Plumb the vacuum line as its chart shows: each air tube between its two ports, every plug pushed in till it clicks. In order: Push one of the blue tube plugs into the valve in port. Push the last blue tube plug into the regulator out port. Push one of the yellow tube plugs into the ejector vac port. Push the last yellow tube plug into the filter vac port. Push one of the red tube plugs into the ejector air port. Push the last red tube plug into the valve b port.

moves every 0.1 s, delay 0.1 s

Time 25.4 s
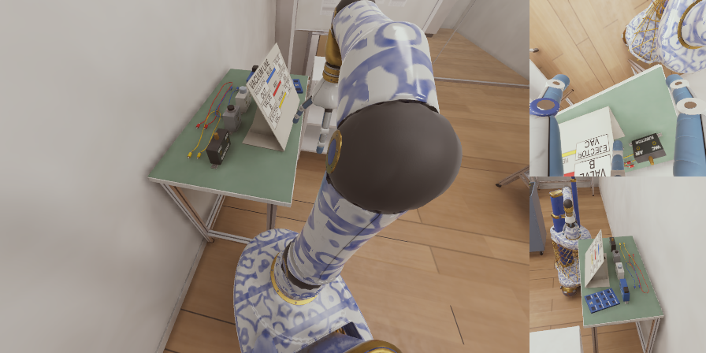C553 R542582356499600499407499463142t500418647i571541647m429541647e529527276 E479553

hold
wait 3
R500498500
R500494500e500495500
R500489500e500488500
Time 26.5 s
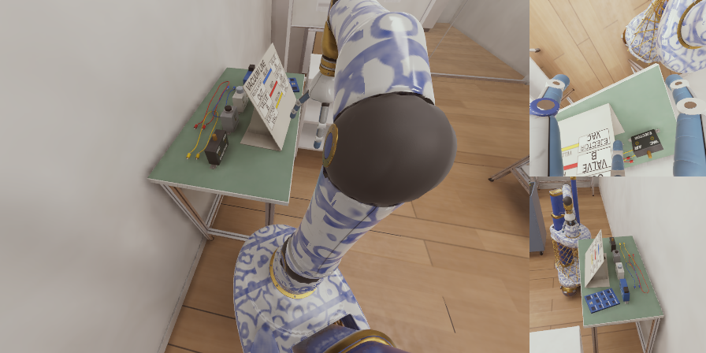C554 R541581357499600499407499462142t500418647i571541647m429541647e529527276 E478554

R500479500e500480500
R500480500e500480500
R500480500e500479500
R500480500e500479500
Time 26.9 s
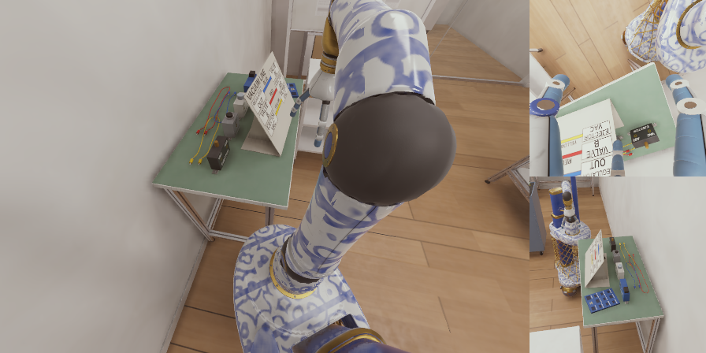C554 R541580357499600499407499462142t500418647i571541647m429541647e529527276 E478554

R500479500e500479500
R500478500e500479500
R500478500e500479500
R500479500e500479500
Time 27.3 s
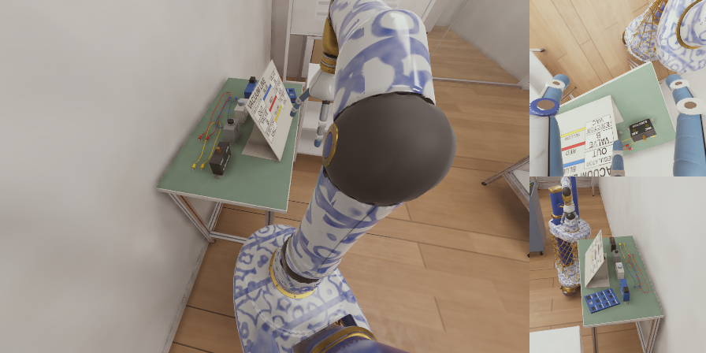C554 R541580357499600499407499462142t500418647i571541647m429541647e529527276 E478554

R500480500e500479500
R500480500e500479500
R501480500e500479500
R501479500e500479500
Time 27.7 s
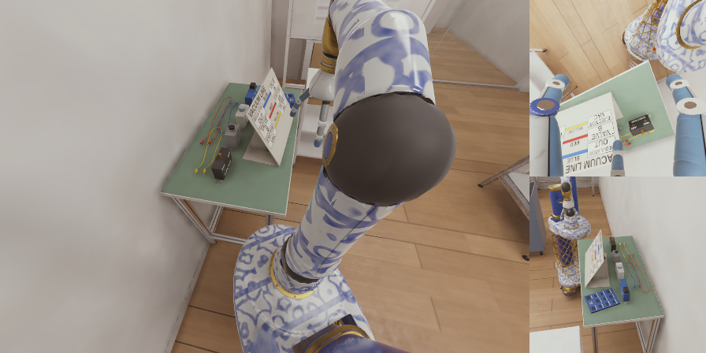C554 R541580357499600499407499462142t500418647i571541647m429541647e529526276 E478554

R500479500e500479500
R499482500e500479500
R500488500e500482499
Re500490500
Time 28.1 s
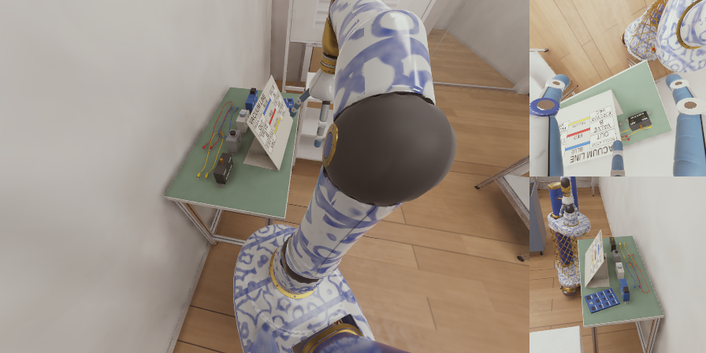C554 R541581357499600499407499462142t500418647i571541647m429541647e529527276 E478554

R500498500
hold
hold
hold
B500499501
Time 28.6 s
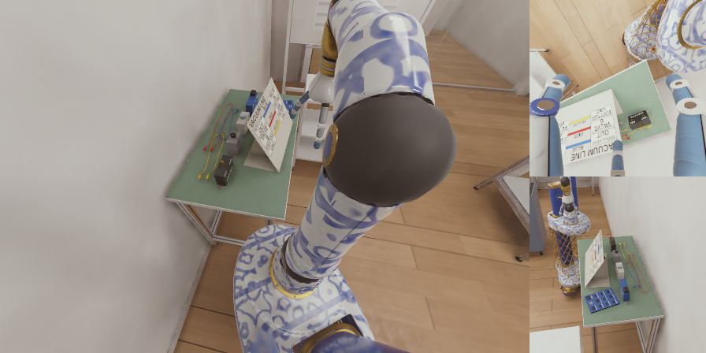C554 R541582357499600499407499462142t500418647i571541647m429541647e529527276 E478554

B499494507
B498487517
B497479527
B496473536
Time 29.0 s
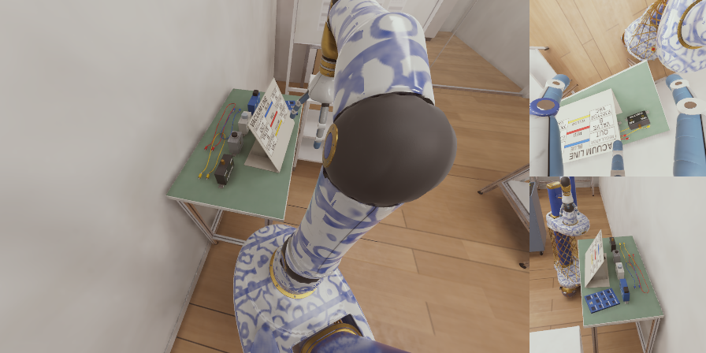C554 R541582357500600499407499462142t500418647i571541647m429541647e528527276 E478554

B495466545
B495460552
B495456557
B495453561
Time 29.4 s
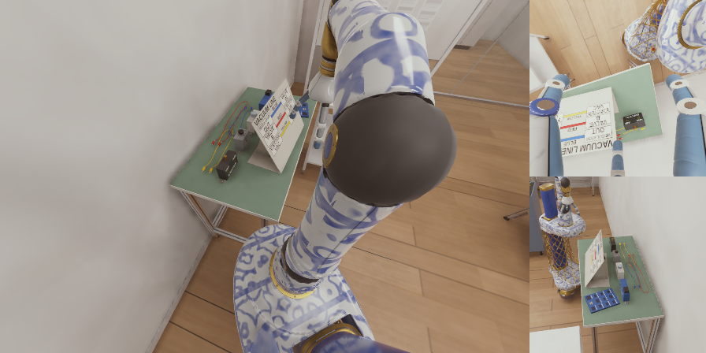C554 R541582357500600499407499462142t500418647i571541647m429541647e529527276 E478554

B495451564
B494450565
B494450564
B495453561
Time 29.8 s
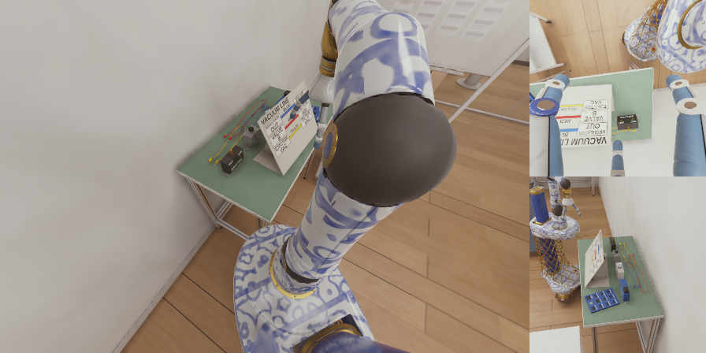C554 R541582357499600499407499462142t500418647i571541647m429541647e526527276 E478554

B495456557
B495461551
B495466544
B496472536
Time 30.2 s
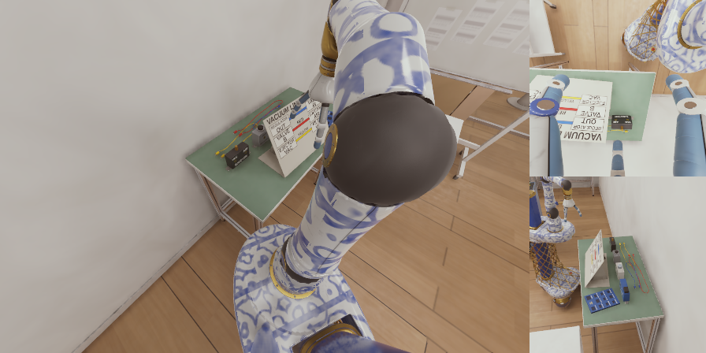C554 R541582357499600499407499462142t500418647i571541647m429541647e527527276 E478554

B497479526
B498487516
hold
B502496503
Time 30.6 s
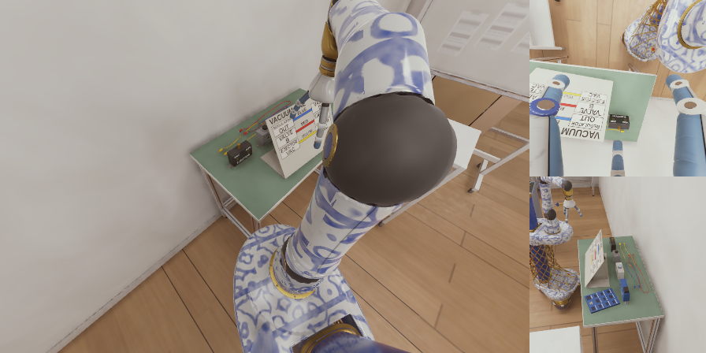C554 R541582357499600499407499462142t500418647i571541647m429541647e528527276 E478554

B504490504
B506482507
B508475510
B511469513
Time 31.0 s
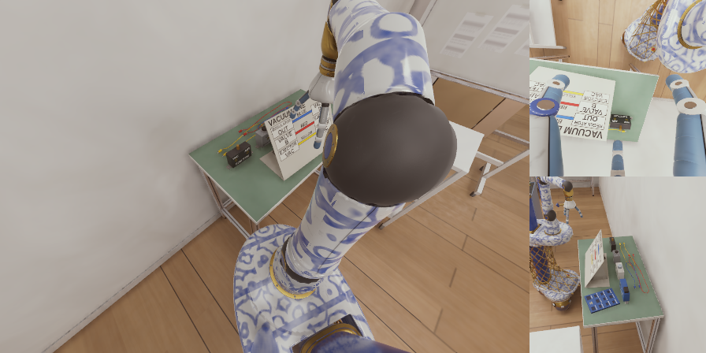C554 R541582357500600499407499462142t500418647i571541647m429541647e528527275 E478554

B513463515
B516457518
B518451520
B519446522
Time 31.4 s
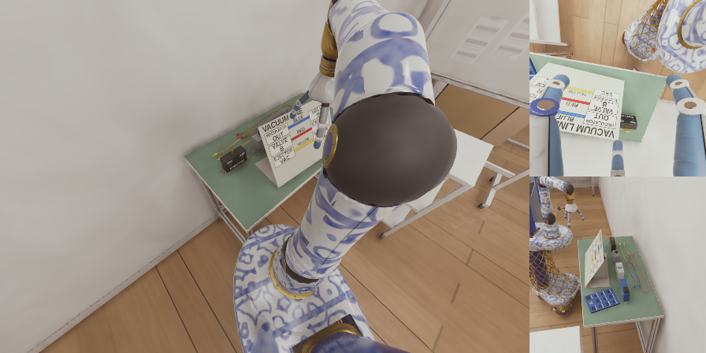C554 R541582357499600499407499462142t500418647i571541647m429541647e527527274 E478554

B521441525
B522439526
B524434528
B525432528
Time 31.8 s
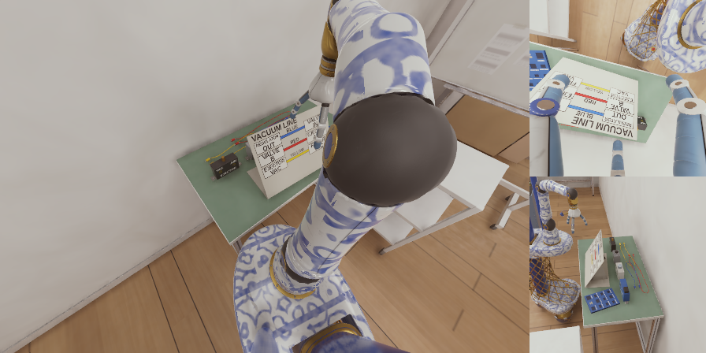C554 R541582357500600499407499462142t500418647i571541647m429541647e526527274 E478554

B525432528
B526430529
B525431529
B526430529
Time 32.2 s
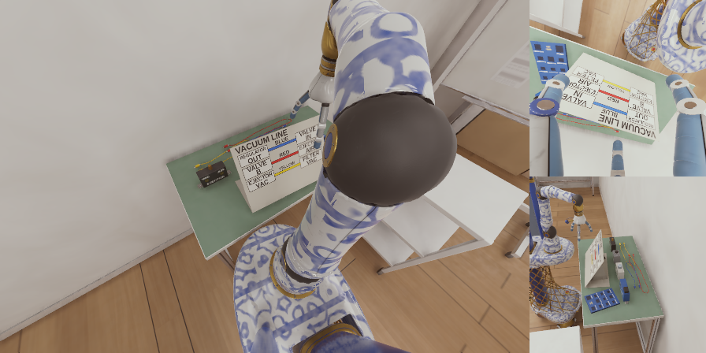C554 R541582357500600499407499462142t500418647i571541647m429541647e526527274 E478554

B525433528
B523436527
B522439526
B521442524
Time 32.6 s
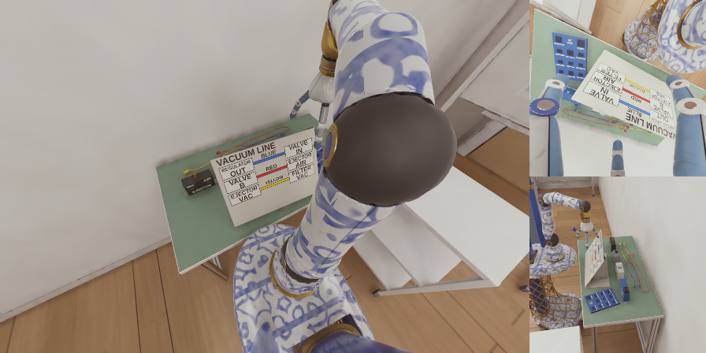C554 R541582357499600499407499462142t500418647i571541647m429541647e526527274 E478554

B520445522
B517452520
B515457518
B513463515
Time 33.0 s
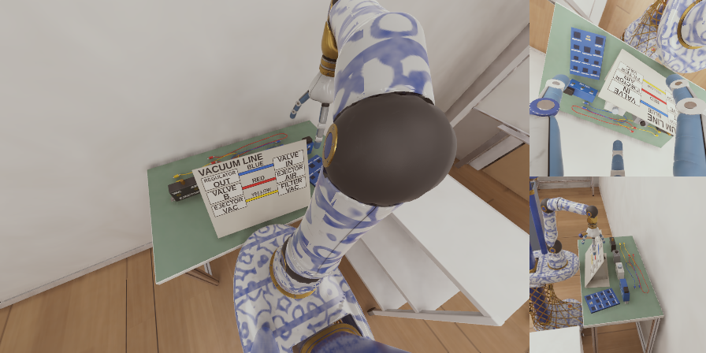C554 R541582357499600499407499462142t500418647i571541647m429541647e529527276 E478554

B511470513
B508477510
B506483507
B503491503
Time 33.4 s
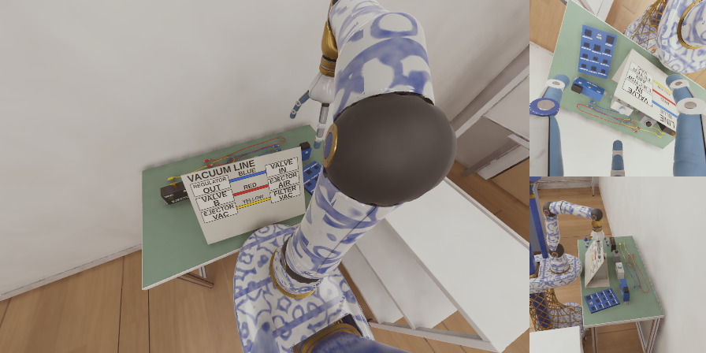C554 R541582357499600499407499462142t500418647i571541647m429541647e528527275 E478554

hold
hold
hold
hold
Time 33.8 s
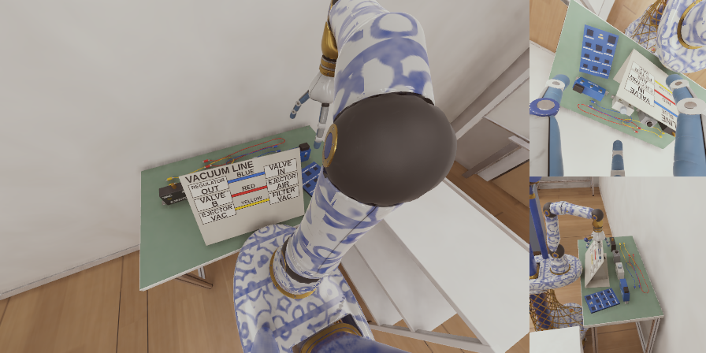C554 R541582357499600499407499462142t500418647i571541647m429541647e529527276 E478554

hold
hold
hold
hold
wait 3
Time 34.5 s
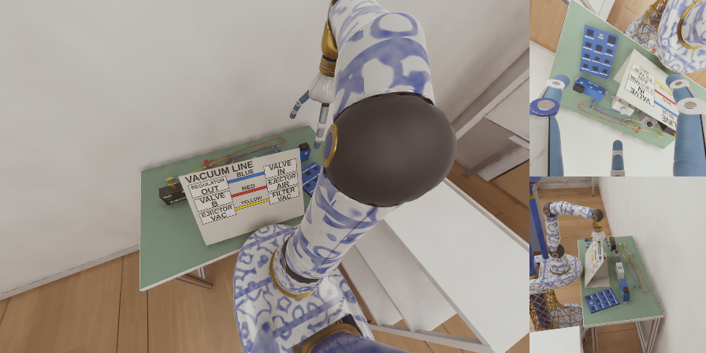C554 R541582357499600499407499462142t500418647i571541647m429541647e529527276 E478554

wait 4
Rt500487494i497498500m503498500
Rt500475484i484491505m516491505
Rt500476484i480489506m520489506
Rt500482485i480489504m520489504
Ri480489502m520489502
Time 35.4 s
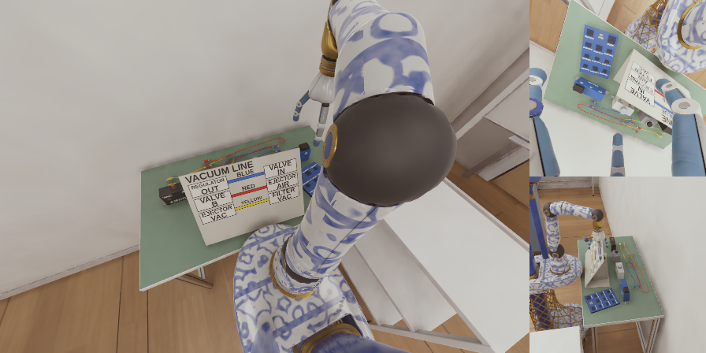C554 R541582357499600499407499462140t500395632i556532651m444532651e529527276 E478554

Ri480488501m520488501
Ri480488499m520488499
Ri481489497m519489497
Ri483490496m517490496
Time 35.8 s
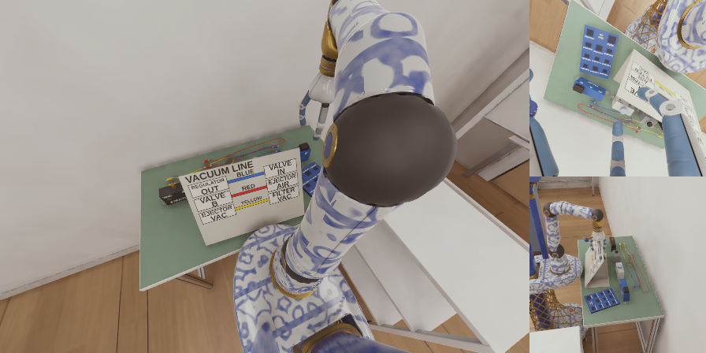C554 R541582357499600499407499462108t500389626i533519652m467519652e529527276 E478554

Ri487493496m513493496
Ri492495497m508495497
hold
R498501500
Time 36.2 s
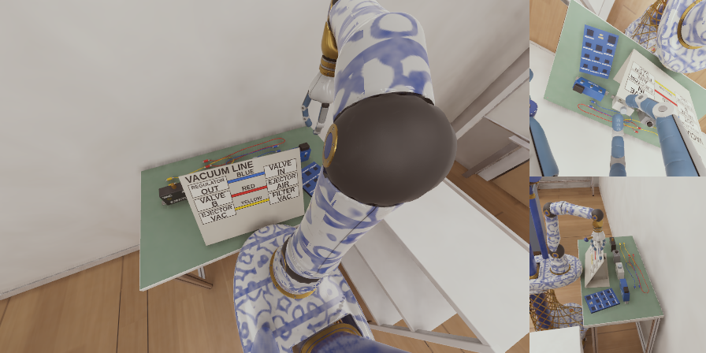C554 R541582357499600499407499462085t500389626i518510647m482510647e529527276 E478554

R488504500500502499500
R474509500500503499500i499500499m501500499
R458515501500505498500
R447519501500507497500
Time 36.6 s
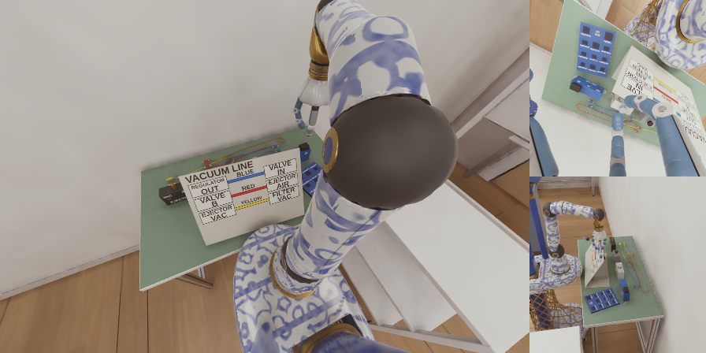C554 R533584357501600499406501465084t500389626i517510647m483510647e528527275 E478554

R440522501500508497500
R437523501500508497500
R437523501500508497500
R435524500500508498500
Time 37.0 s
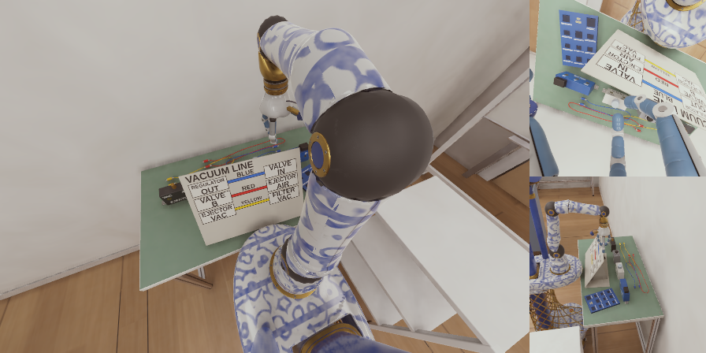C554 R508594357507600498403506477083t500389626i516510646m484510646e525527277 E478554

R437524500500508498500
R437524499500508498500
R437525499500507498500
R436526498500507498500
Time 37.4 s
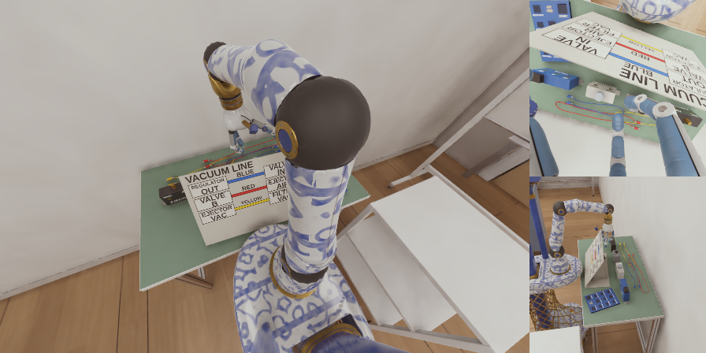C554 R478606356512599496401512489083t500389626i516510646m484510646e515530290 E478554

R438527496500506499500
R438528494500506499500
R439529491500505499500
R442530488500504499500
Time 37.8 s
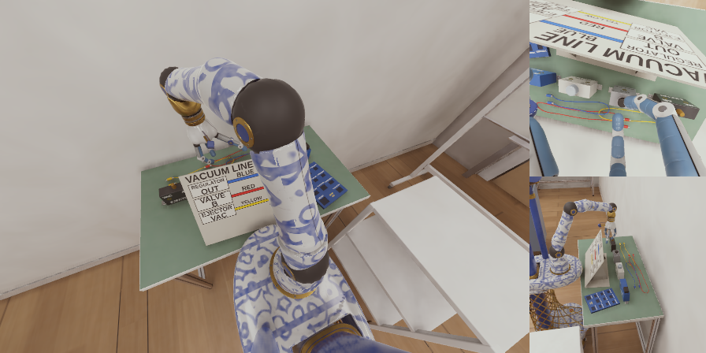C554 R455616354515599495401515497083t500389626i516510646m484510646e504534299 E478554

R443533484501504500500
R446536481501503500500
R452540477501502501500
R457544474502501503500
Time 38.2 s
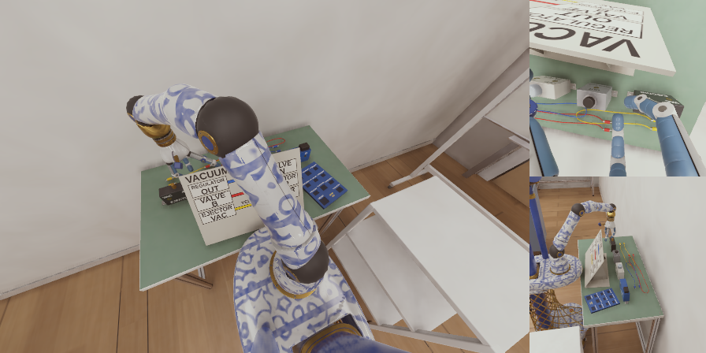C554 R432631346517598495402517502083t500389626i516510646m484510646e488544305 E478554

R468548470502502505500e479511492
R478552467502504507500
R491551467503507509500
R500547469503510509500
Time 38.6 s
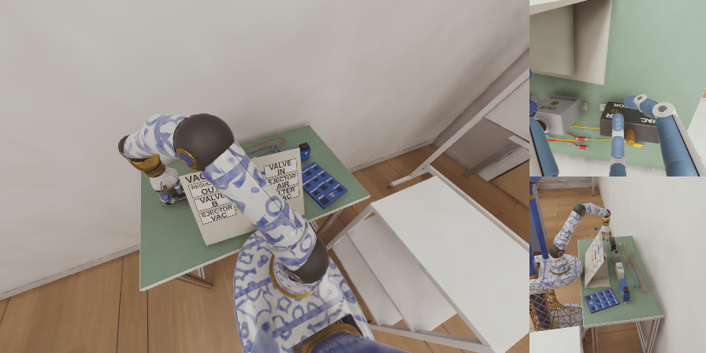C554 R419652333511599497401511508083t500389626i516510646m484510646e478550303 E478554

R506536474502510508500
R506526480502507506500
R507515484501504504500
R507508484500503502500
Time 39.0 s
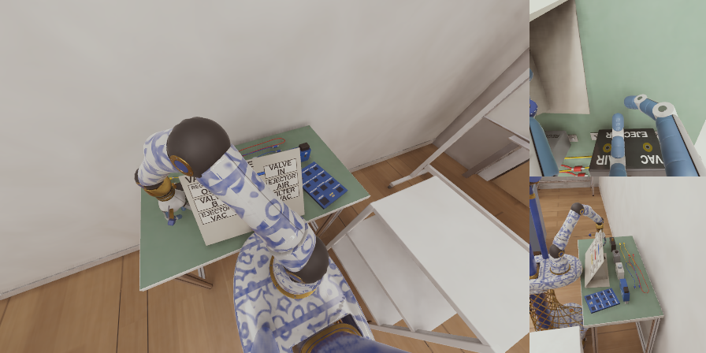C554 R421667322501600500402501521083t500389626i516510646m484510646e477548299 E478554

R506503483500501501500
R506501482
R506500480500497500500
R505499481500496500500
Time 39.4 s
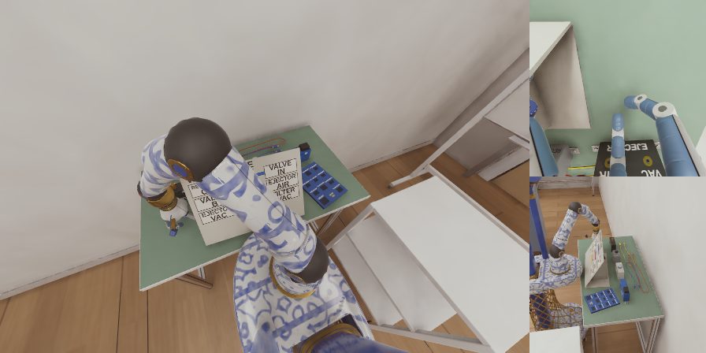C554 R424667315500600500402500521083t500389626i516510646m484510646e478546296 E478554

R504500480500495500500
R504500480500495500500t500499500
R504499483500496500500
R504499487499497500500
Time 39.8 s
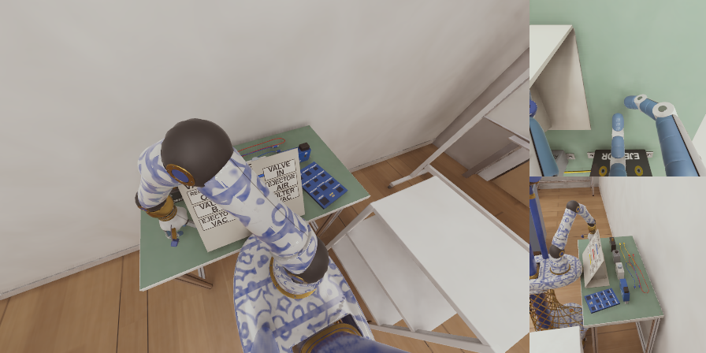C554 R425667306500600501401500514082t500390629i516510646m484510646e480544292 E478554

R503500493t500496496
Rt500496497
hold
Rt500497498
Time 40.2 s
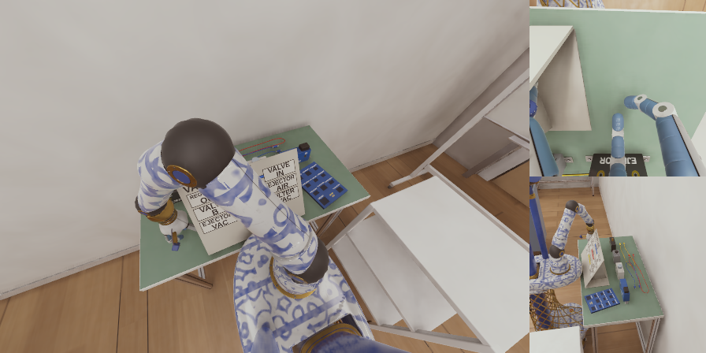C554 R426667304500600500401500512085t500386626i516510646m484510646e480543291 E478554

Rt500497497
Rt500497497
R498499501
R490495506
R481491514500502500500
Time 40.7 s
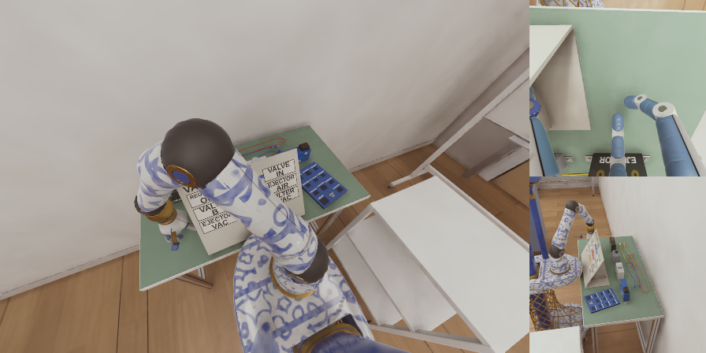C554 R425667305500600500401500512087t500383623i516510646m484510646e480544291 E478554

R481485530500509500500
R487480545500517500500
R501475555500527500500
R514474555500535499500
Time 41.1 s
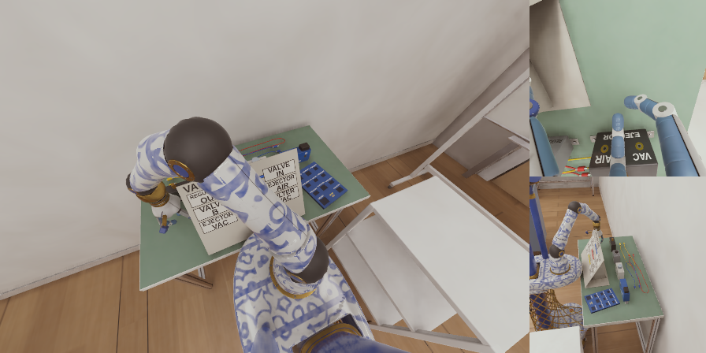C554 R419660319500600499404500530087t500383623i516510646m484510646e479546295 E478554

R524473554501541499500
R529475551501542499500
R533477550500542499500
R536481549499540499500
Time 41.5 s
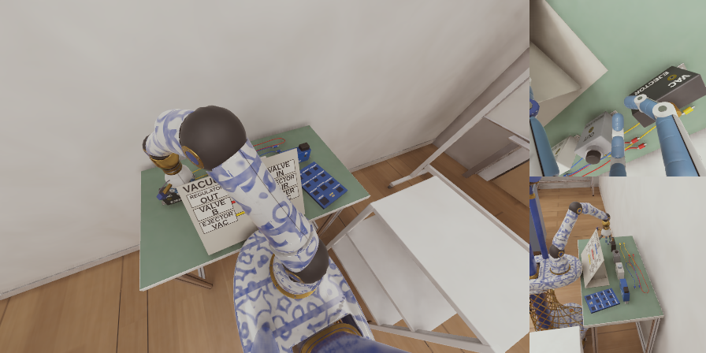C554 R429649342501600499437501578087t500383623i516510646m484510646e484544299 E478554

R539484550499539499500
R542488550499536499500
R545493549500533499500
R546498548500530499500
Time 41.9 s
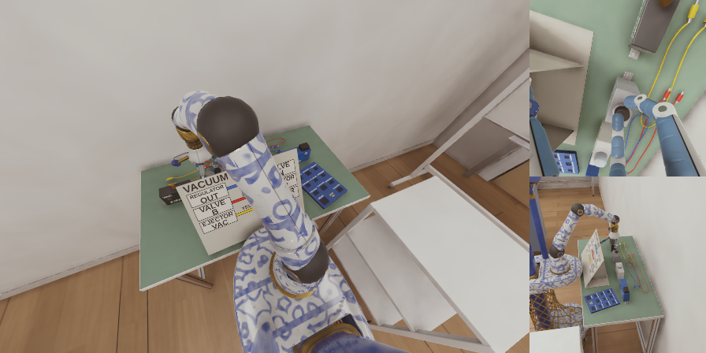C554 R448643365502600497494503600087t500383623i516510646m484510646e490544306 E478554

R548503547499528499500
R548507546499527500500
R548510543500525500500
R549512542500524500500
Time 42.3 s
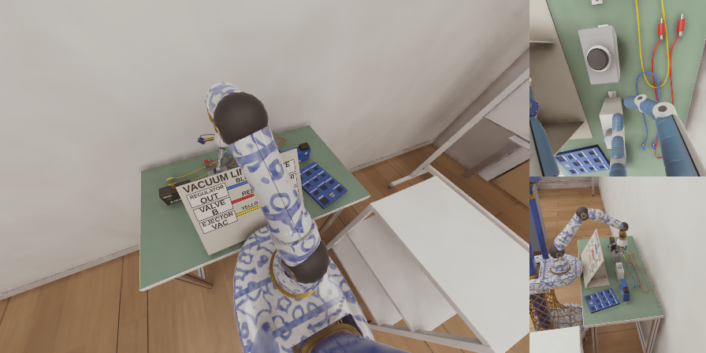C554 R468645385500600495533505594087t500383623i516510646m484510646e493548317 E478554

R551515541500524500500
R551517539500524500500
R553518537501524501500e513521528
R553519534501524501500
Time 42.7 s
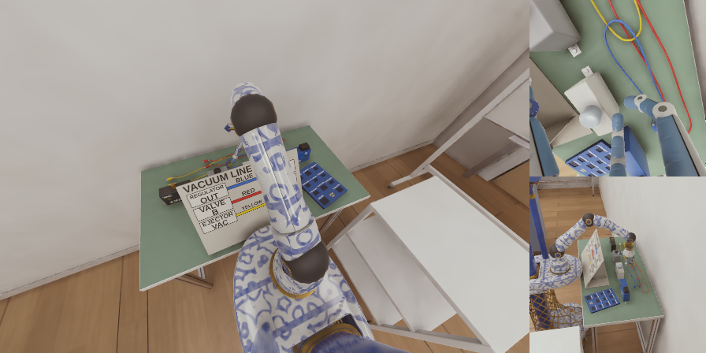C554 R487651399499600494561506579087t500383623i516510646m484510646e497555327 E478554

R555520531501524501500
R556521529501524501500
R551520524501522501500
R543517518502519501500
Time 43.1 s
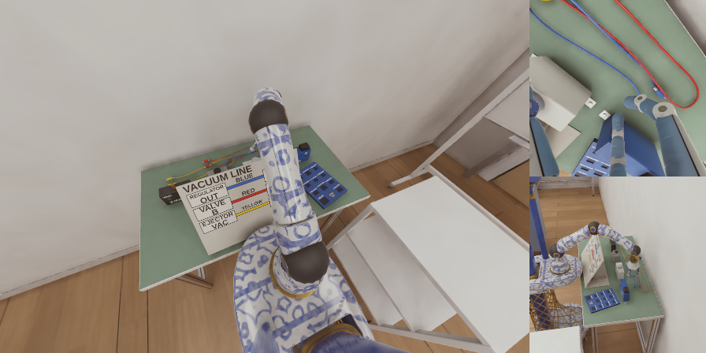C554 R510660412495600495584507553087t500383623i516510646m484510646e505565339 E478554

R531512512502514501500
R520507507501509500500
R510503504
R502501502501501500500
